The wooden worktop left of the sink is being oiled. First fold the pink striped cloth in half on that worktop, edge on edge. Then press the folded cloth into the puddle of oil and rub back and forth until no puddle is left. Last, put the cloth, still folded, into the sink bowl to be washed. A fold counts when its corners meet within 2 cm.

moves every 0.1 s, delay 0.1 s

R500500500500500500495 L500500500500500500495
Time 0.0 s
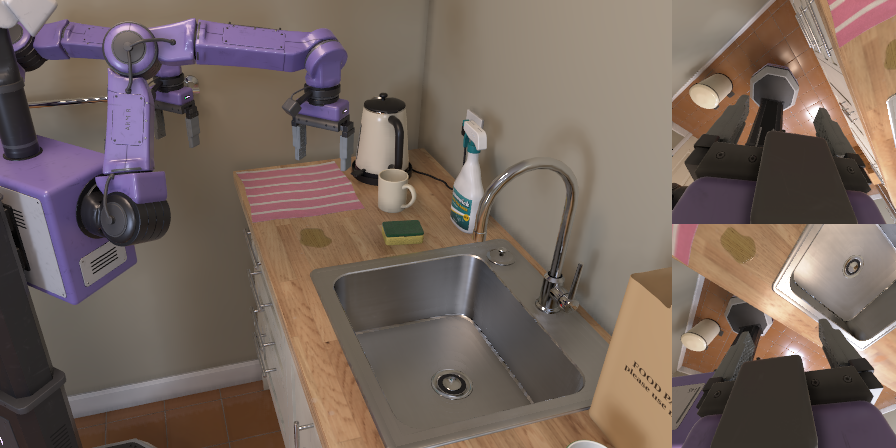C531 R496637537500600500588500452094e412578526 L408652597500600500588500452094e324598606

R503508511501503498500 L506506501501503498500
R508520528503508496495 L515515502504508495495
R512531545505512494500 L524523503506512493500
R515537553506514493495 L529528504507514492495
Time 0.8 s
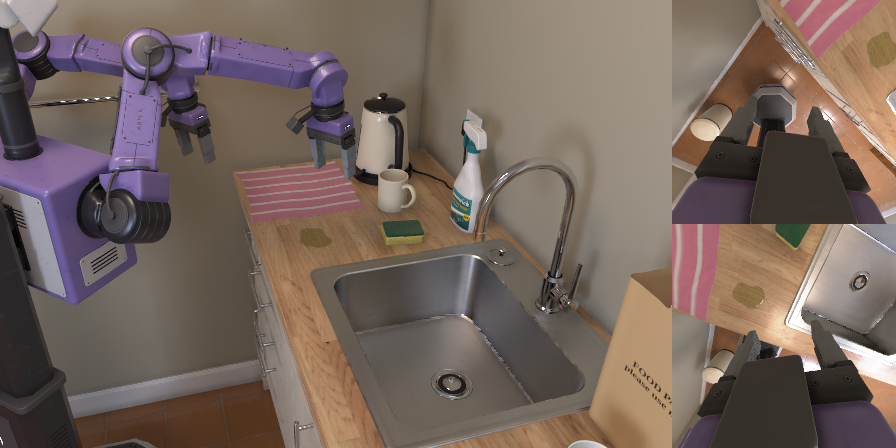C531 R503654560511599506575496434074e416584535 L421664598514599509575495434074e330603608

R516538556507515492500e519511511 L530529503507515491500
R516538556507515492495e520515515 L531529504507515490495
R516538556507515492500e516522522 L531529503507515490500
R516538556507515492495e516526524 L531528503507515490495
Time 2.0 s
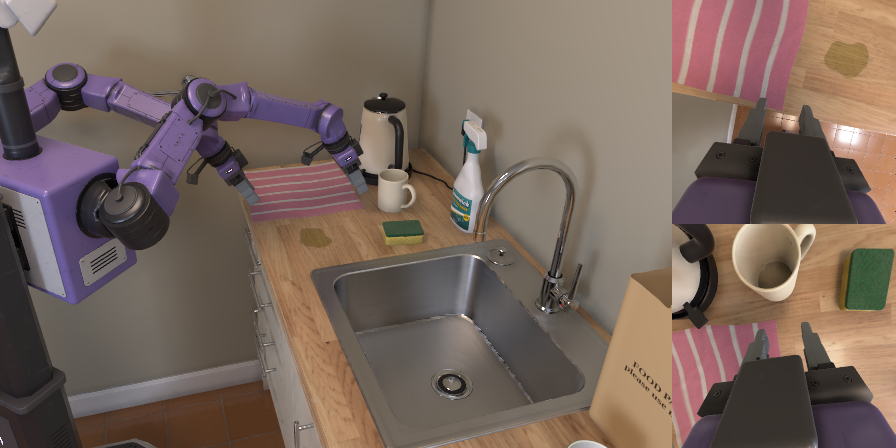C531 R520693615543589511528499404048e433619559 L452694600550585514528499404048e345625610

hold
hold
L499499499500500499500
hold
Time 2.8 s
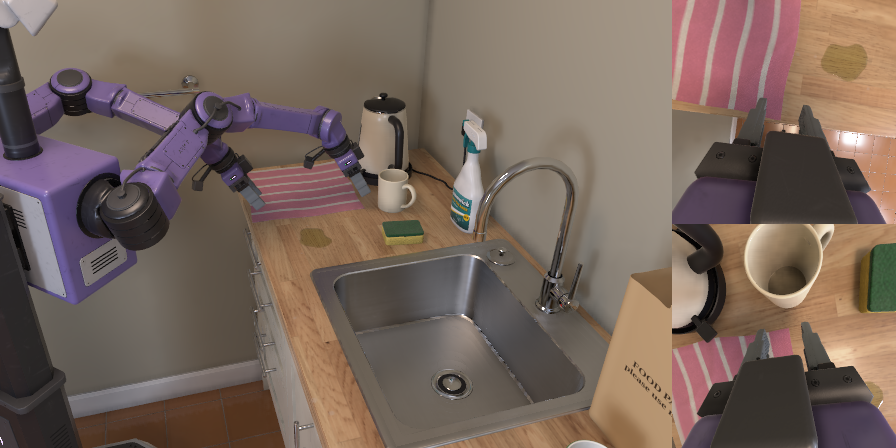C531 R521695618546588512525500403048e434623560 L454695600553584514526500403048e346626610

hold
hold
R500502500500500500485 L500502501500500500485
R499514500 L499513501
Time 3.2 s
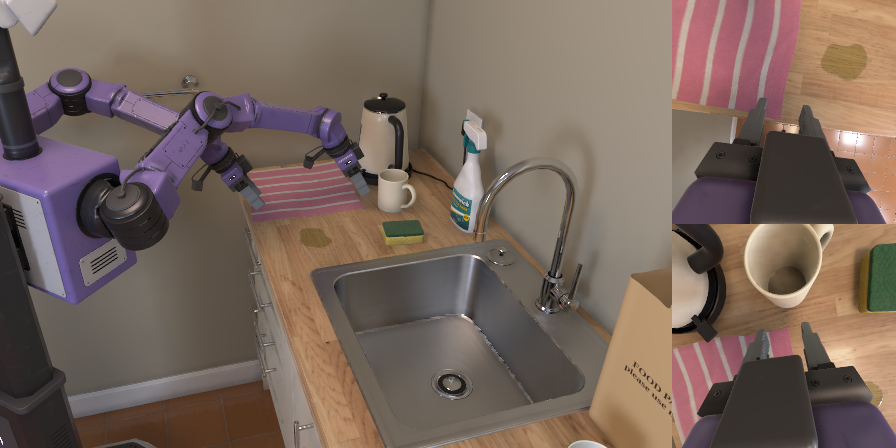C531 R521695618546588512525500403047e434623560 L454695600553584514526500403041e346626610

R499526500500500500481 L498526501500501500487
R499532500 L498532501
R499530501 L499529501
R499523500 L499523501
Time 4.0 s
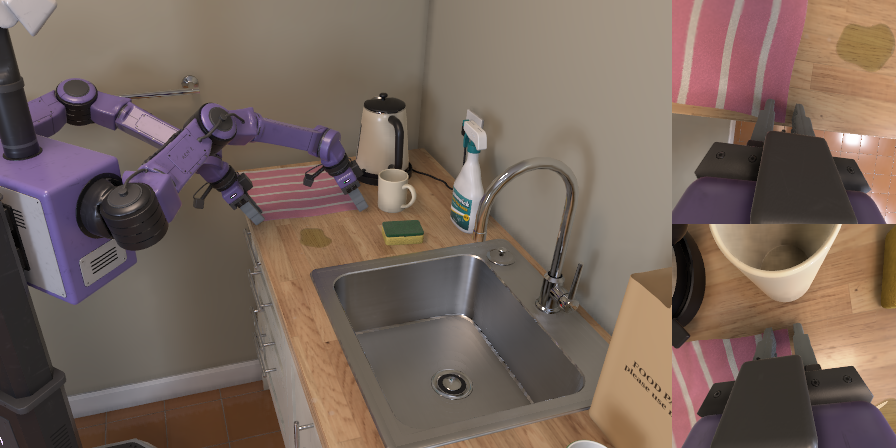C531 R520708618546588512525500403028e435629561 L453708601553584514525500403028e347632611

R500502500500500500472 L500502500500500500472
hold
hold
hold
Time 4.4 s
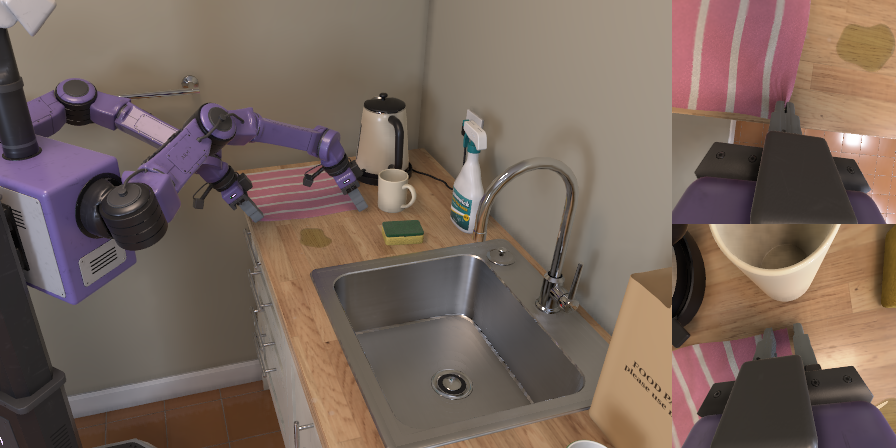C531 R520708618546588512525500403027e435629561 L453707601553583514525500403002e347632611

hold
hold
hold
hold
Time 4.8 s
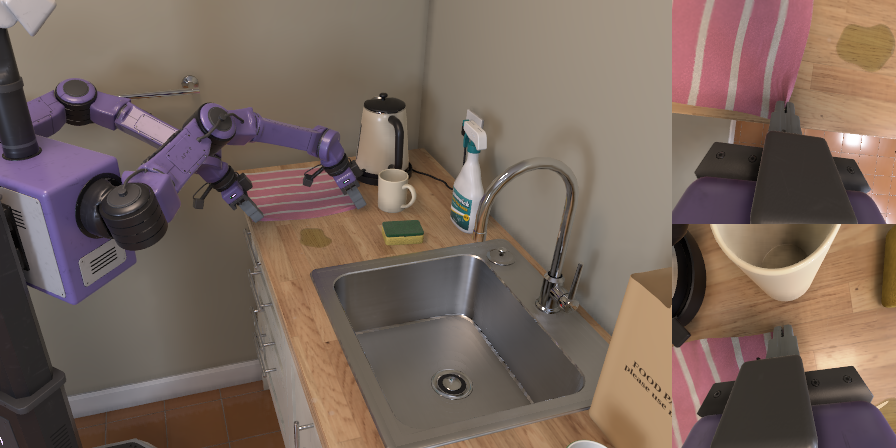C531 R520708618546588512525501403002e435629561 L453707601553583514525500403002e347632611

R501492498 L501492497
R502482495 L502481495
R504471489500500499500 L504471489
R505466483500500498500 L504466483500499499500
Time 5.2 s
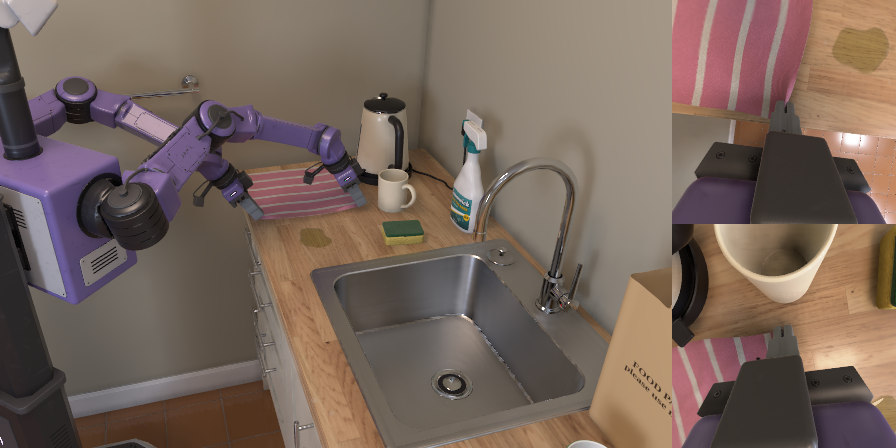C531 R521704617546588512525500403002e434626561 L454703600553584514525500403002e347630610

R505463478501500497500e486471495 L506464476501499498500
R506463474501499496500e486469493 L507464473501499498500
R507463473501499496500e489466489 L509464471501500498500
R508464472501499496500e492465486 L509464471500499498500
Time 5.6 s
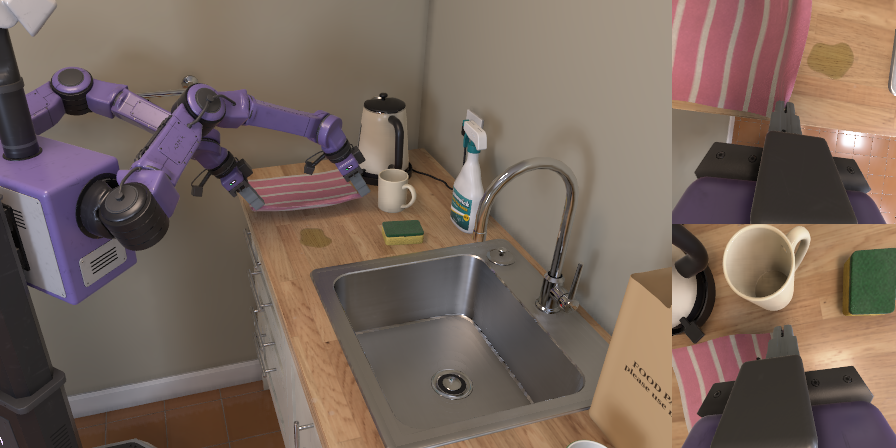C531 R522693610549586514526501403002e431618559 L455693592554583515526500403002e348625608

R508464472501499496500e493466485 L509463470500499497500
R507464472501499496500e492469485 L509463470
R507463472501499496500e492471484 L508464471501499497500
R506465474501500496500 L508466472
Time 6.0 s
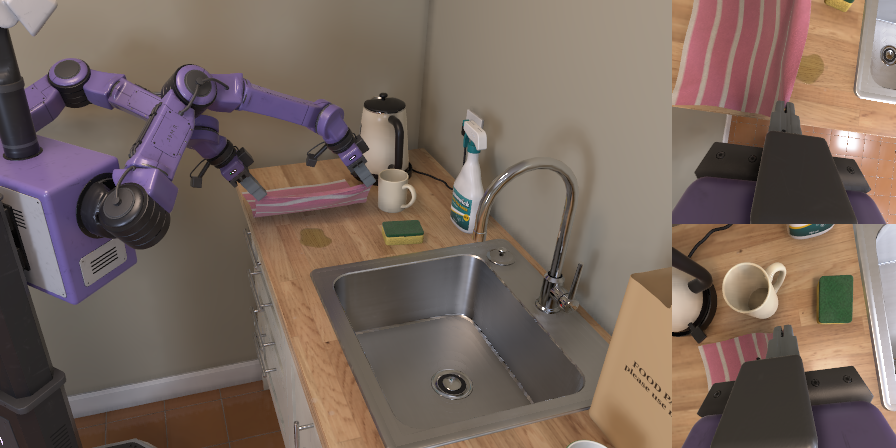C531 R525679600553583516527501404002e427604553 L459679581557581516527500404002e351617602

R505475481500500497500 L506476480
hold
L501496497
hold
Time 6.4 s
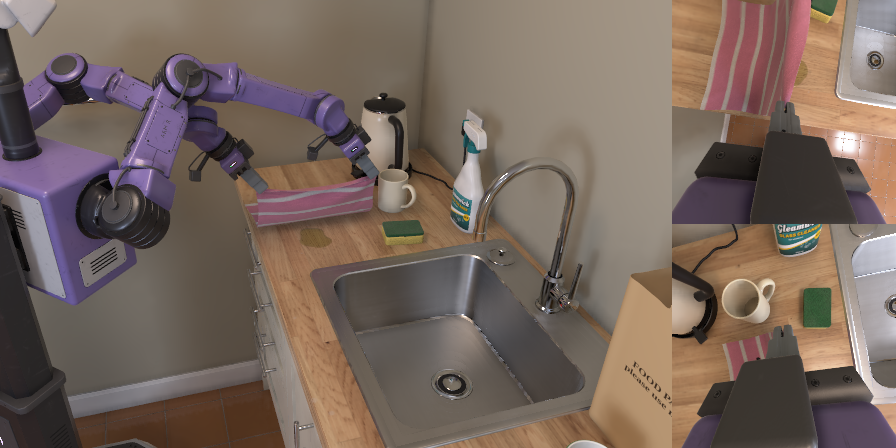C531 R526673595555582516528500404002e426600550 L460673576557580517528500404002e352614599

hold
hold
hold
hold
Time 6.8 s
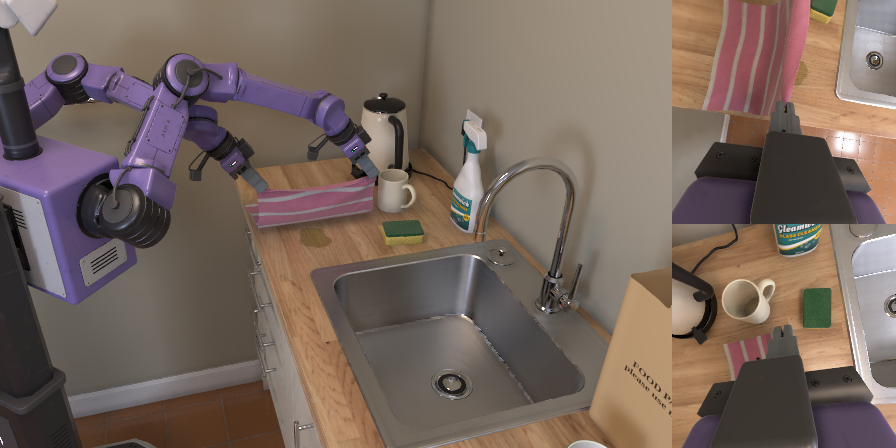C531 R526673595555582516527500404002e426600550 L460673576558580517528500404002e352614599

R500499500 L500500499
hold
hold
hold
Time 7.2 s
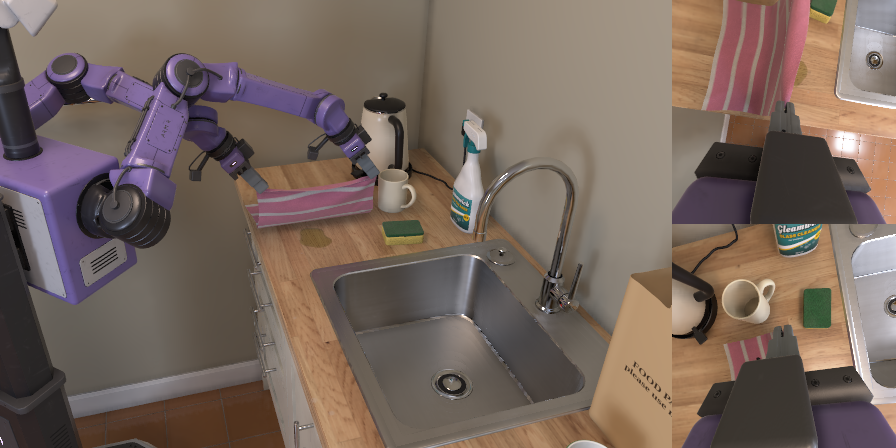C531 R526673595555582515527500404002e425600550 L460673576558580516528500404002e352614599

hold
R494507516501496499500 L493504517
R488514532501493498500e501507505 L487508535
R483520545501491497500e501513509 L482512549
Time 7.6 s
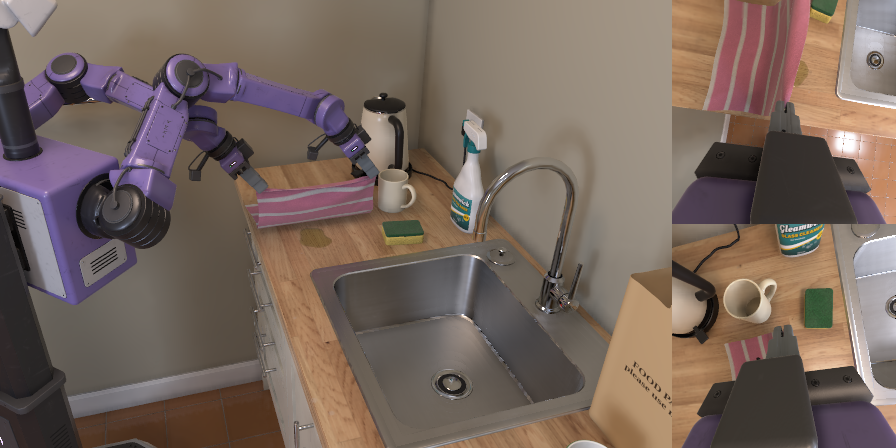C531 R526674597555582517529500404002e426600550 L459673578558580517527500404002e352614599

R481522549501491496500 L481515553
R482524547501492497500 L483519549
R484526543501494498500e503523513 L485523545
R487529539501496499500 L487528539
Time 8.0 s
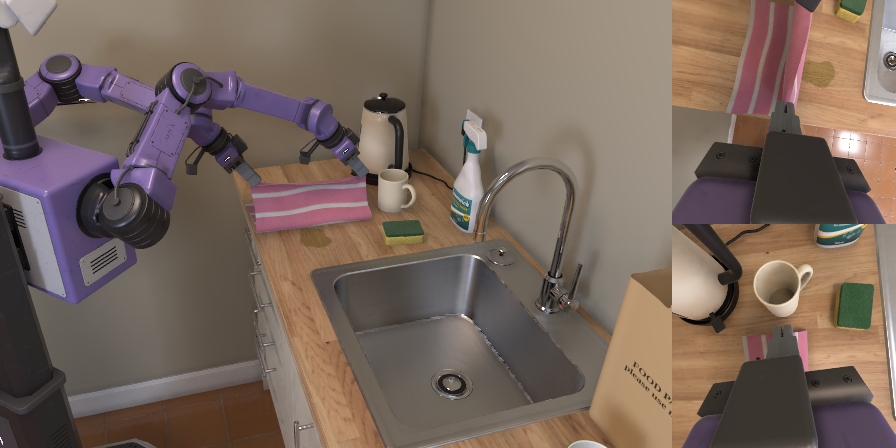C531 R519682615556579523539499408002e426608555 L453680597558580516527500404002e342618609

R489530536 L489531537
R490531536 L489533536
R490531535 L489533536
R490530533 L490532534
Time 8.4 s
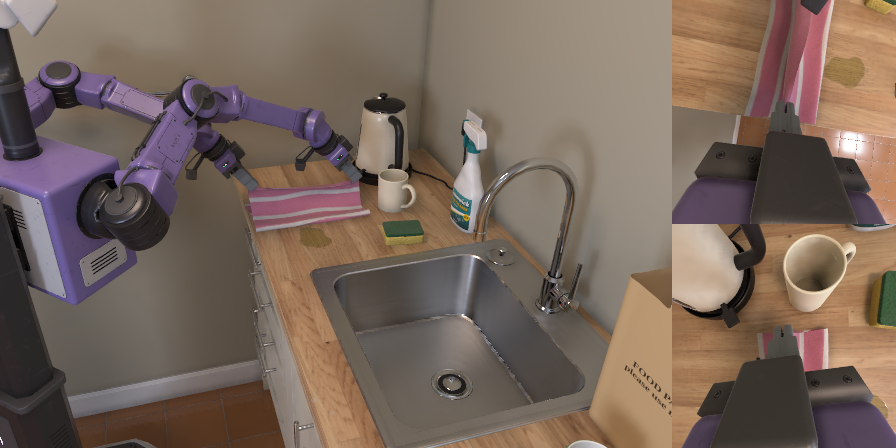C531 R516693627556579524540500408002e428619560 L450690609558580516527500404002e338624614

R490529530 L491532531
R492525524 L493529523
R495521518 L494525518
R497517512 L496522511
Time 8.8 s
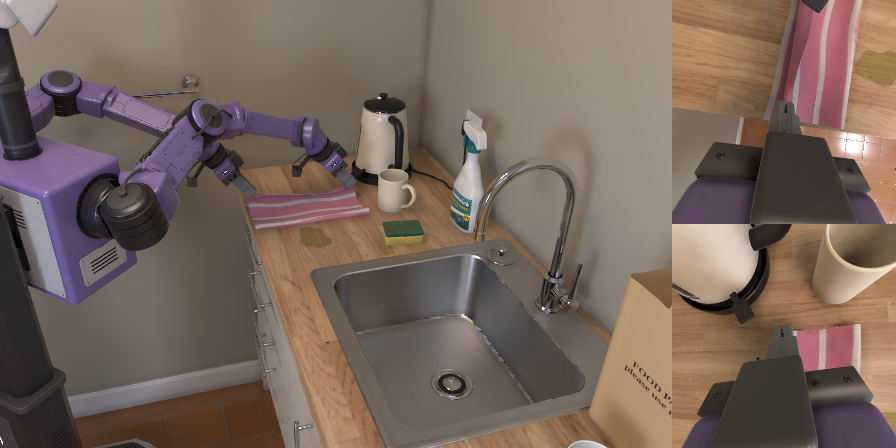C531 R514701635556579524540500408002e429628562 L447699617558580516527500404002e336629617

R498514507 L497519507
R498509504 L499513504
R499504502 L499507502
hold
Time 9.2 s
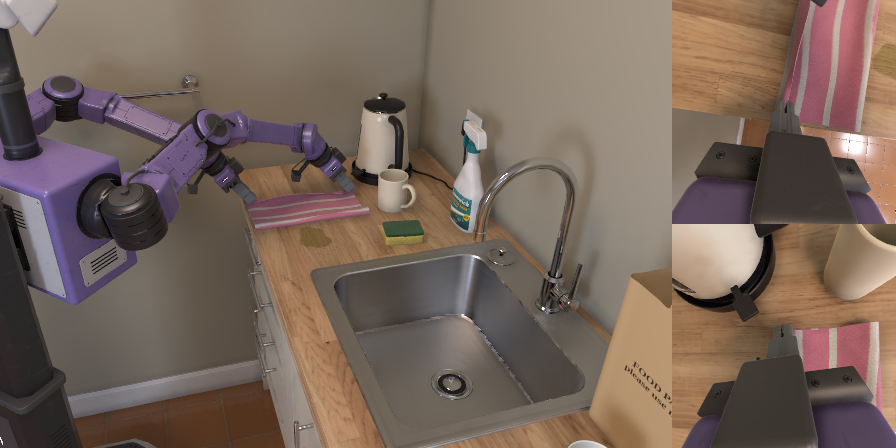C531 R513705638556579525540500409002e431634563 L447705620557580517528500404002e336633618

hold
hold
R500500500500500500518 L500499500500500499518
hold
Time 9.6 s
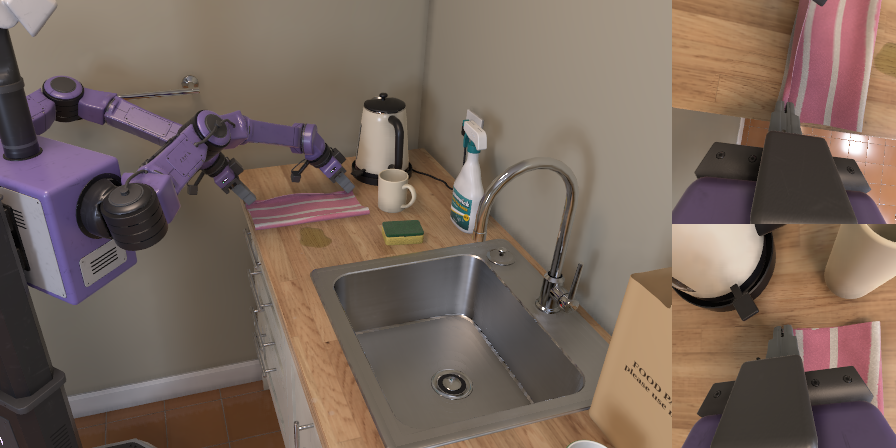C531 R513705638556579525541500409019e431634563 L446705620558580517528500404004e336633618

hold
L500500499500500500500
R498500503500497500500 L499500503
R495500509500493500500 L497501509
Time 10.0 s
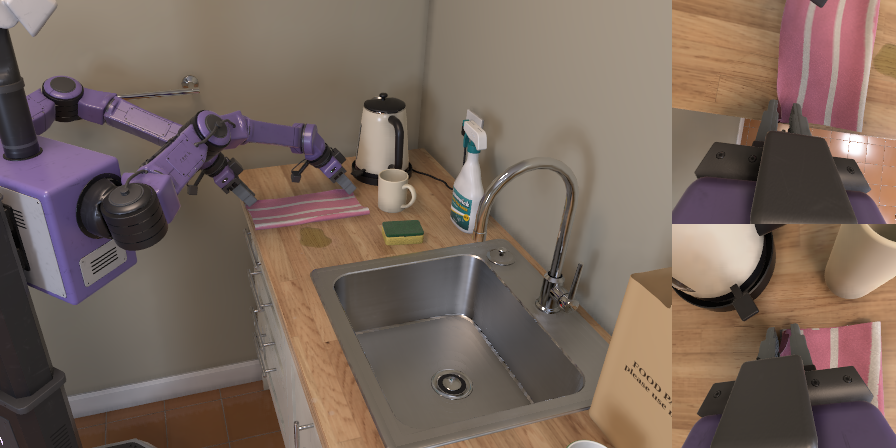C531 R513705638556579525541500409020e431634563 L446705620558580517528500404020e336633618

R492501514500490500500 L495502516
R490501518500488500500 L494502519
R488492514500487500500 L495492517
R487474506500486500500 L496473510
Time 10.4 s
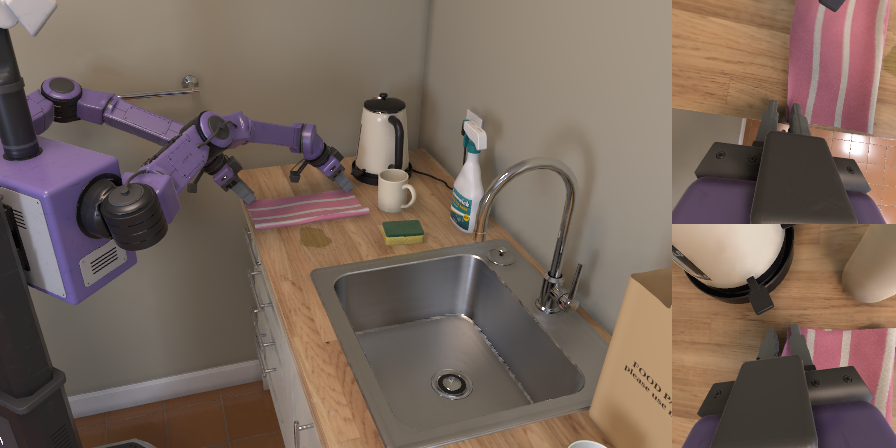C531 R510706643552579532552500415020e432634563 L445706626558580516528500404020e334634619

R485464495497482501507 L494459503499497502505
R483468485491476503500 L488456498498494505500
R482481478485470505511 L481462496496490508511
R482494474480464507500 L477469497494488510500
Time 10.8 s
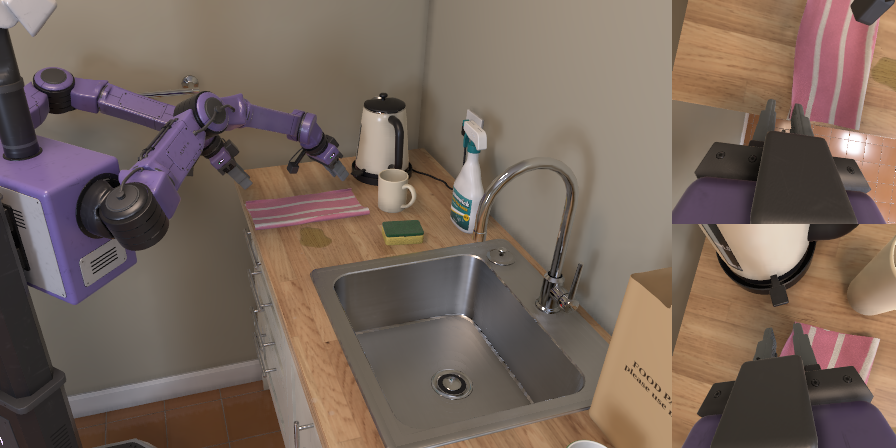C531 R505695639542583537571495430035e433619559 L441692626554582518533499406031e331626618

R484501472477461508508 L474473498493486512507
R484504469476459509500 L472475499493485513500
R484504467476459509509 L471475498493484513506
R484503465476459509500 L470475497493484513500
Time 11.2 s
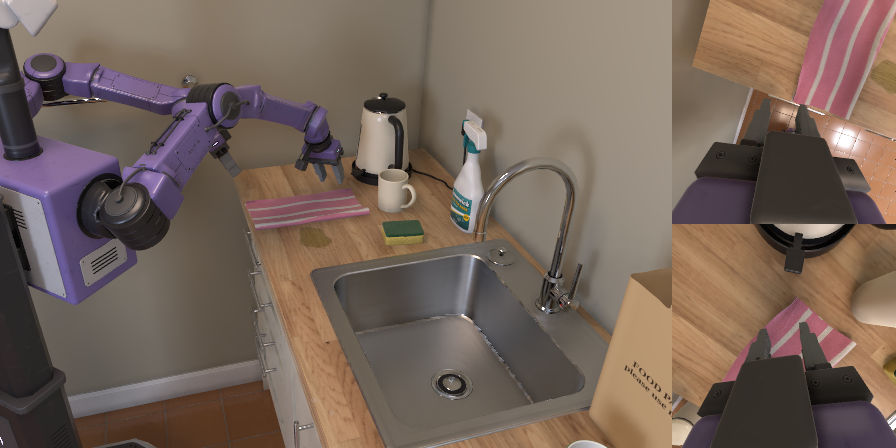C531 R499696630519594527595490471052e442613552 L433684626539590519548498412044e329617616

R486503464475459508508 L470475497493484513506
R487503464475458508500e514514499 L470475498493484513500
R490503470479466506500 L475479498494487510500
R494502481486478504500 L484487499496492507500
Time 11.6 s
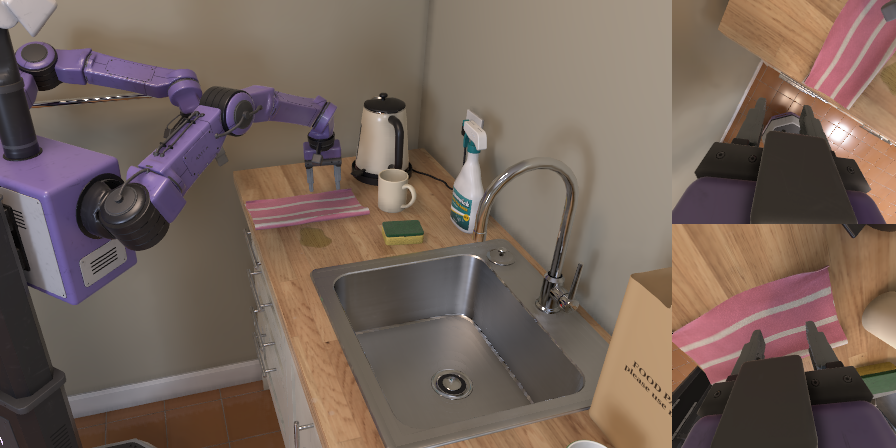C531 R494697619502600506598497518060e447616550 L423675625523596518563499422050e327610613

hold
hold
L500500500
hold
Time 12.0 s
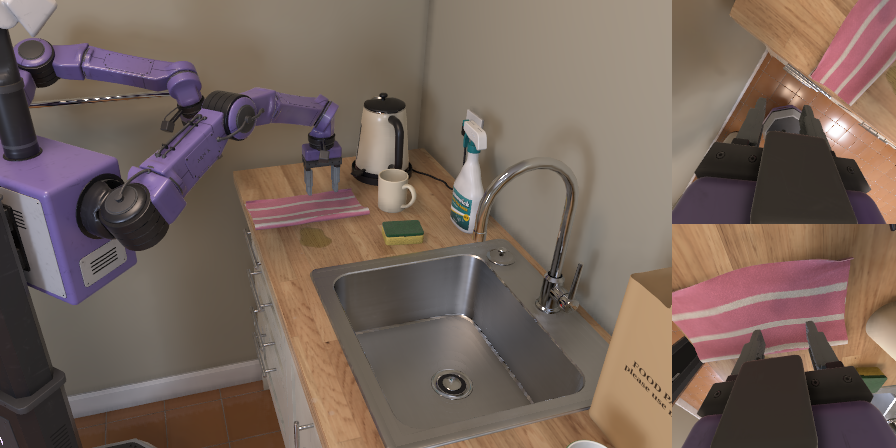C531 R494697617500600500596500527060e448617551 L421674625519597517565500424050e327609613

R500501499
R500500499
R501507499500501500500
R503519499
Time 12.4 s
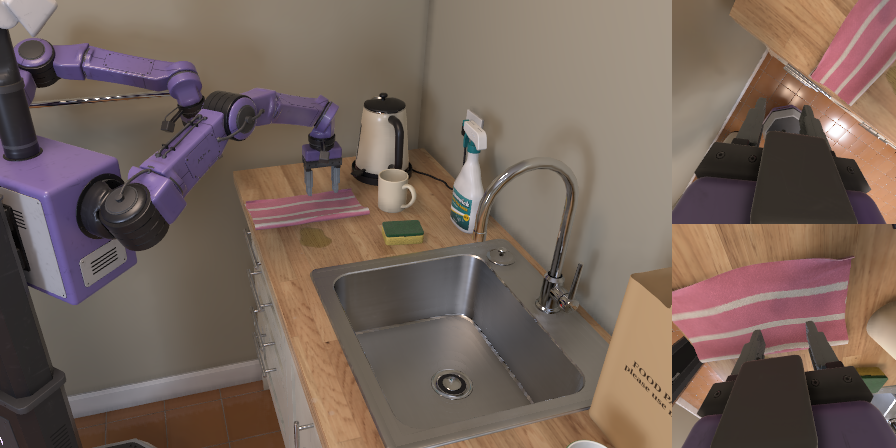C531 R494697617500600500596500527060e448618551 L421674625519597517565500424050e328609613

R503529499500502500500
R503530500
R502526500
R501520500
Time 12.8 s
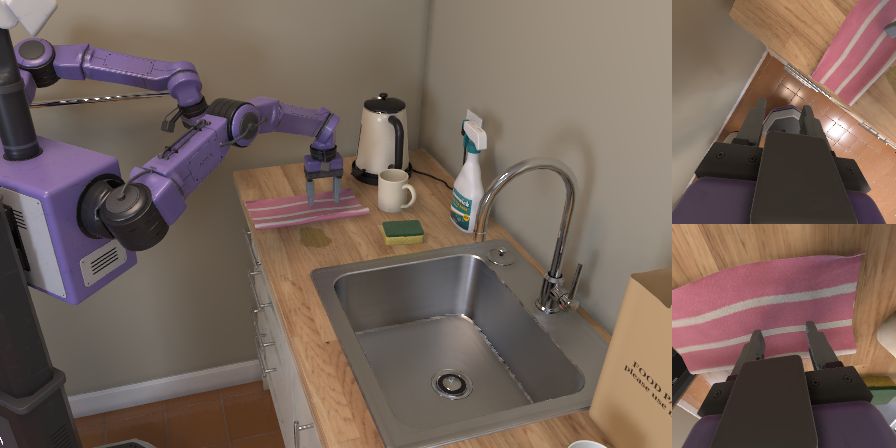C531 R495706617500600500597500525060e449622552 L422674625519597517565500424050e328609613

R499514496500506500500
R497508491500517500500
R496504485500528500500
R496504482500534500500
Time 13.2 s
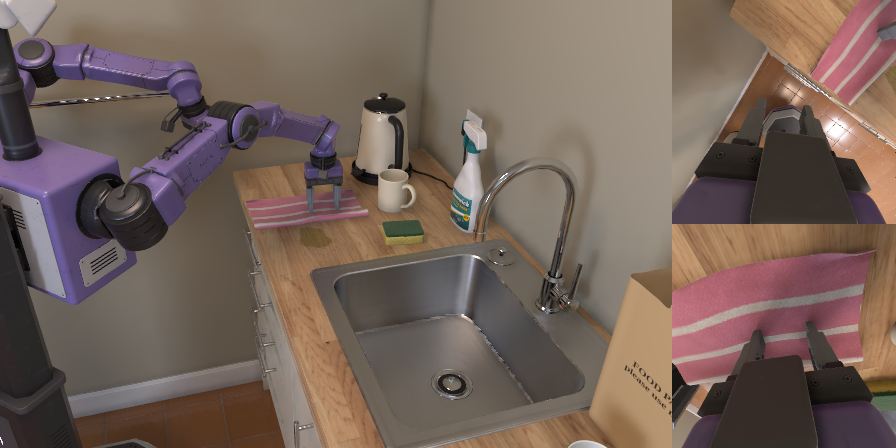C531 R494709615500600500599500511060e449622552 L421674625519597517565500424050e328609613

R496504481500536500500
R496504480499537501500
R494504479499537501500
R493504477499536501500
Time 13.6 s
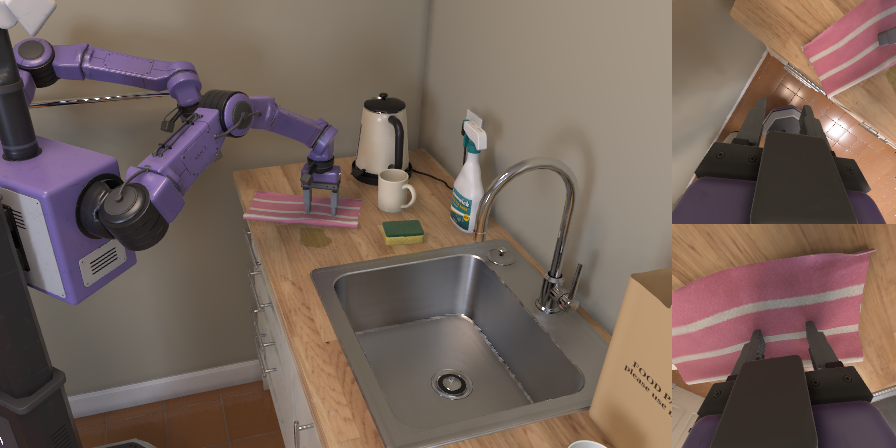C531 R493709609500600500595500470060e446615551 L421674625519597517565500424050e328609613

R491504474499535500500
R489504469499535500500
R485504464499534501500
R483504458499533501500e479474494
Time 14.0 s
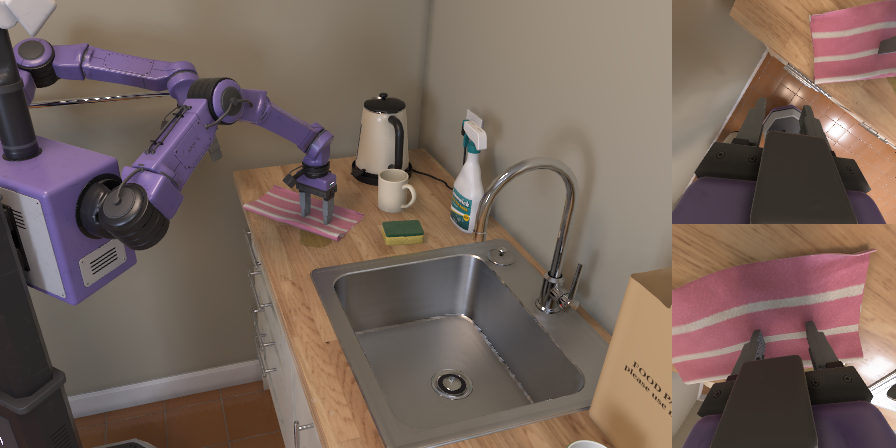C531 R489709600501600500576500435060e441607550 L421674625519597517565500424050e328609613

R480504455500532501500
R478504451499531500500
R476505449499531501500
R476505448499531501500
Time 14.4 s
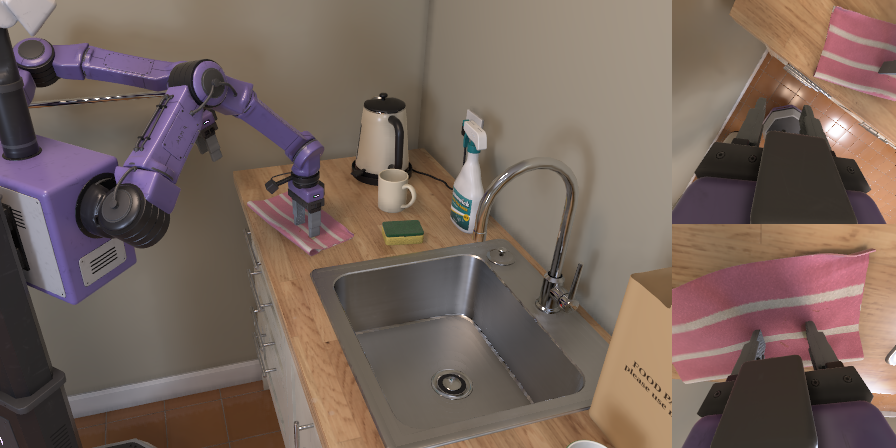C531 R482709585501600500549500413060e433598547 L421674625519597517565500424050e328609613

R488504459500526501500
R511505480
R532505499
R547505511
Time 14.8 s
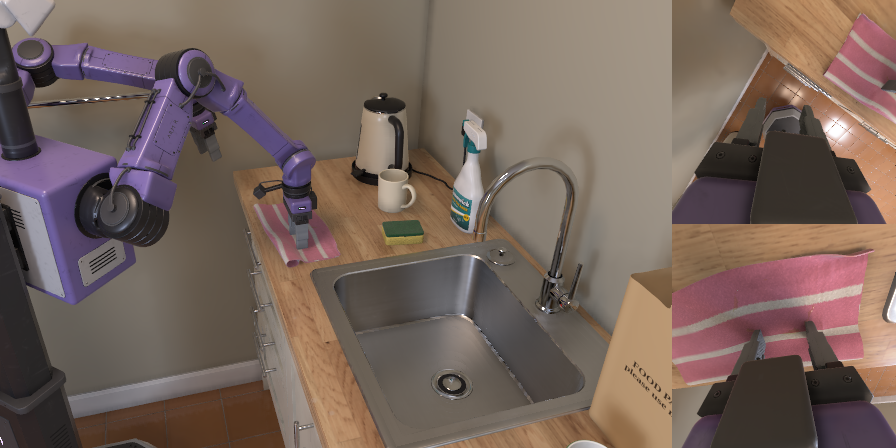C531 R482709576501600500528500404060e432596544 L421674625520597517565500424050e328609613

R552505516
R554505517
R536504512500501500500
R504504502
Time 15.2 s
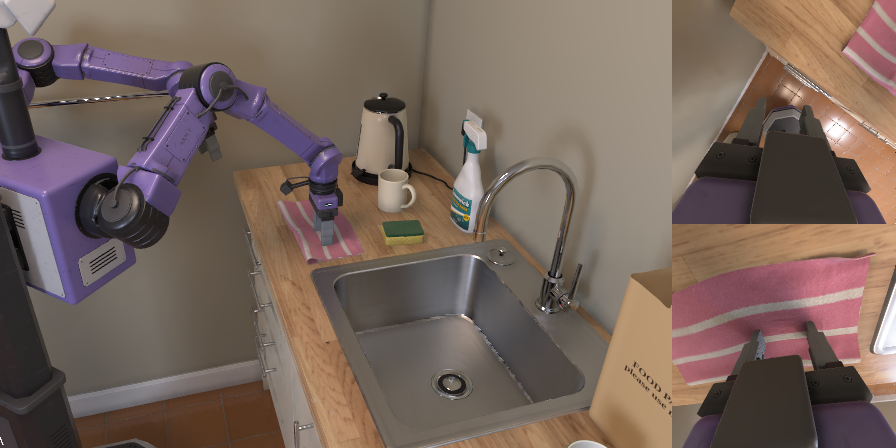C531 R498709581500600500528500404060e442603546 L421674625520597517565500424050e328609613

R474504494e481489501
R456505489e470481500
R447504486e467480499
R445504485
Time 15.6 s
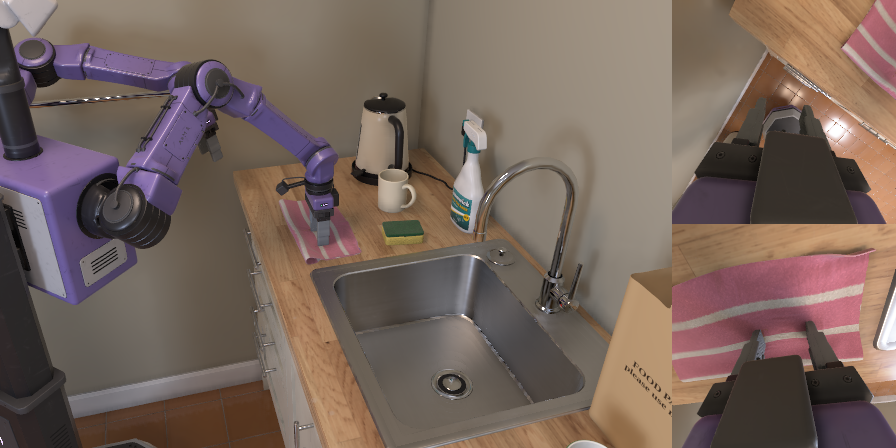C531 R488709579501600500527500404060e435598546 L421674625519597517565500424050e328609613

R463505491
R496505500
R525505509
R543504515
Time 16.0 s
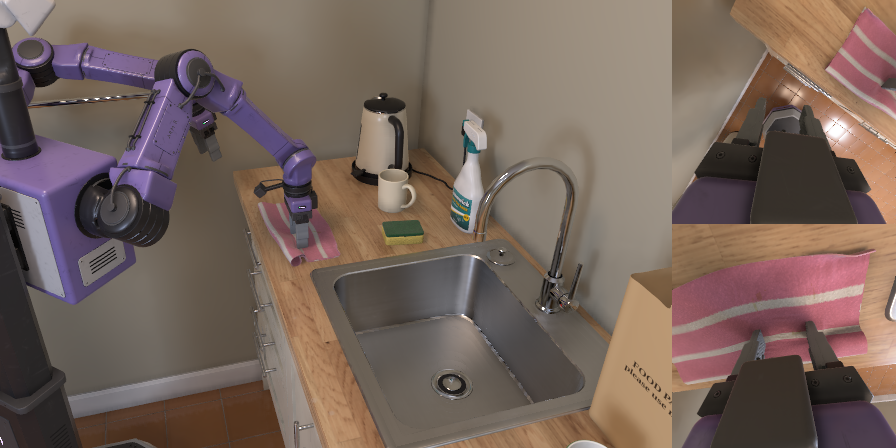C531 R481709578501600500527500404060e430595545 L421674625520597517565500424050e328609613

R551505517
R554505518
R536505512
R505505502
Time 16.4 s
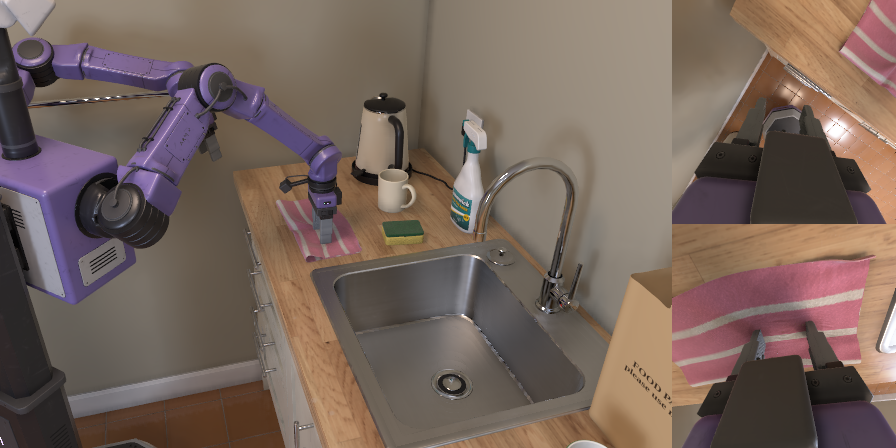C531 R496709583500600500527500404060e440602547 L421674625520597517565500424050e328609613

R475504494
R456505489
R447504486
R445504485
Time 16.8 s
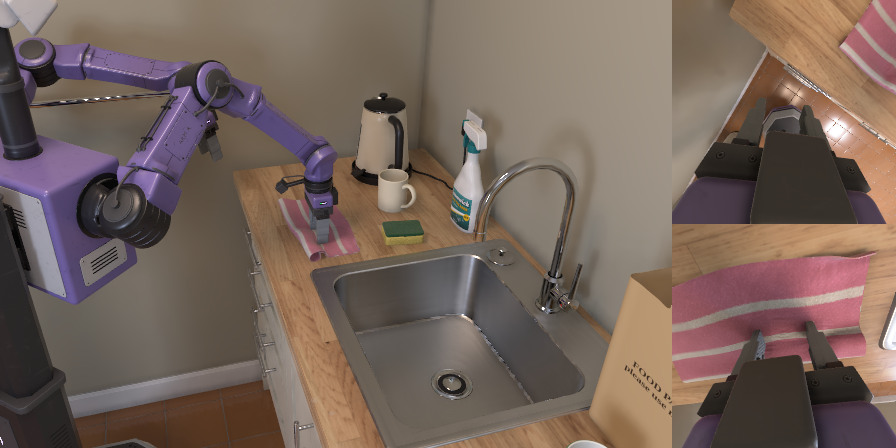C531 R490709582501600500527500404060e437601547 L422674625519597517565500424050e328609613

R454505487e472485497
R471505491
hold
hold
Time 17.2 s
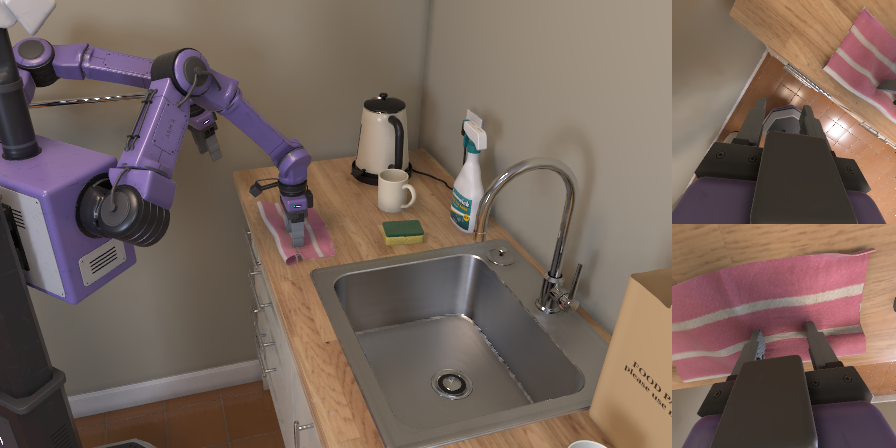C531 R477709578501600500527500404060e427594545 L421674625519597517565500424050e328609613

hold
hold
R513504505
R529504510
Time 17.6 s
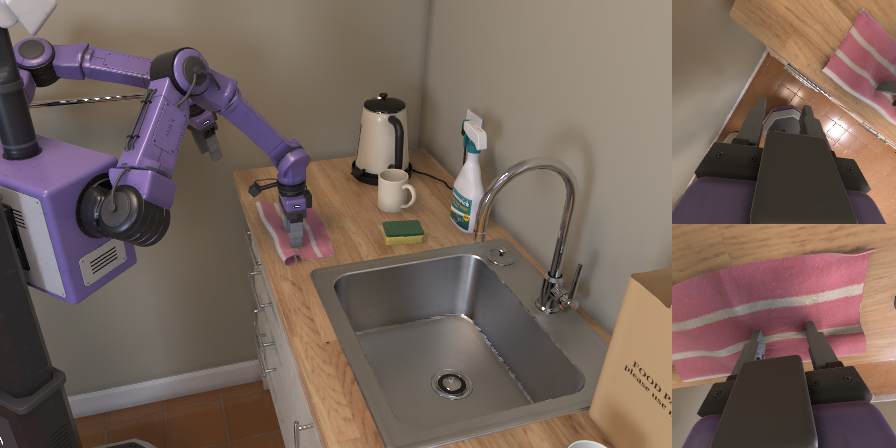C531 R477709578500600500527500404060e428595545 L421674625519597517565500424050e328609613

R545504516
R552505517
R554504517
R549504515
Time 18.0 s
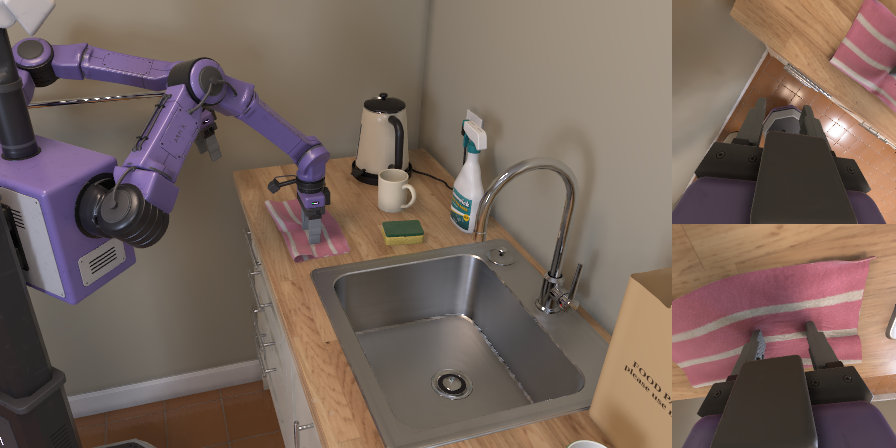C531 R489709583500600500527500404060e435600547 L421674625520597517565500424050e328609613

R521504507
R489505498
R463504491
R450504487
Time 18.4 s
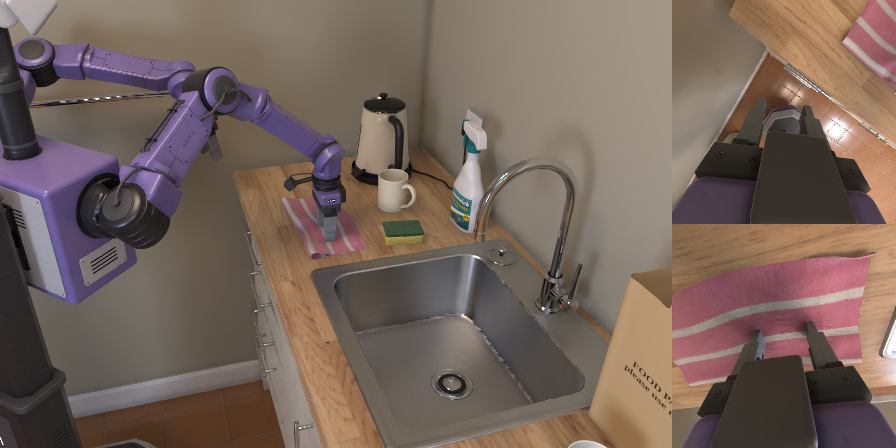C531 R494709584500600500527500404060e438602547 L422674625519597517565500424050e328609613

R445504486e466480498
R451505487e469484497
R479505495
R511505504
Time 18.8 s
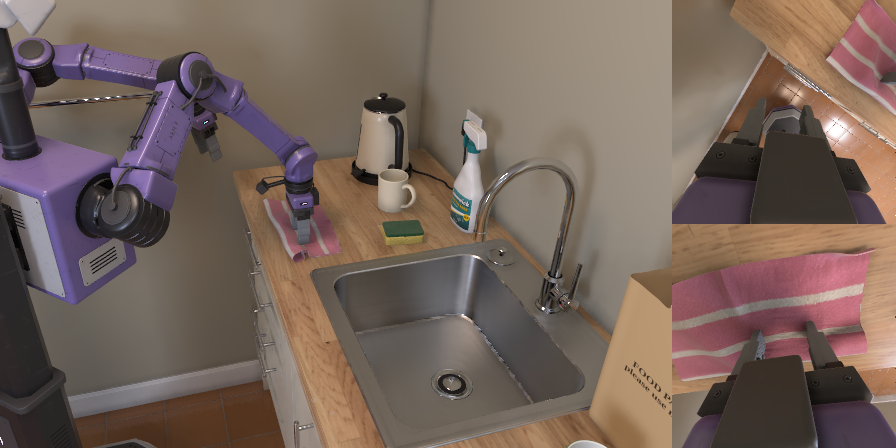C531 R479709581501600500527500404060e428596547 L421674625519597517565500424050e328609613

R535505512
R549505517500500501500
R553504518
R549504516
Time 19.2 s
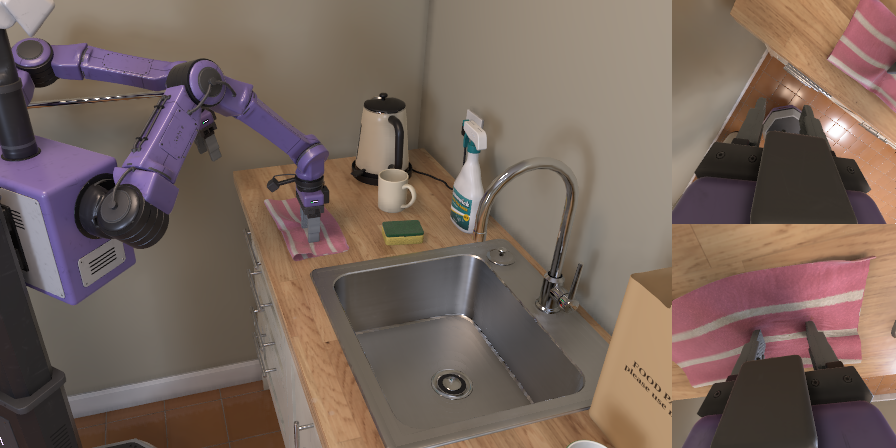C531 R489709585500600500527500404060e434600548 L421674625520597517565500424050e327609613

R521505507
R489505498
R463504490
R450504487
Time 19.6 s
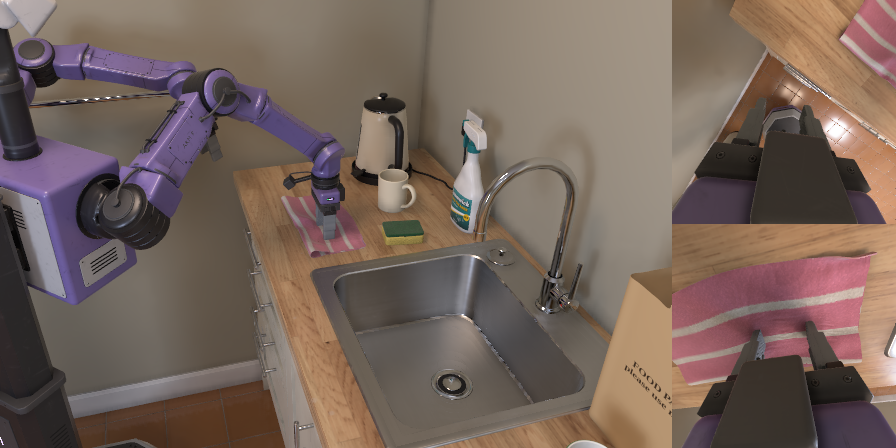C531 R493709586500600500527500404060e438603548 L422674625519597517565500424050e328609613

R446504485
R451504487e469483498
R479505495
R511505505
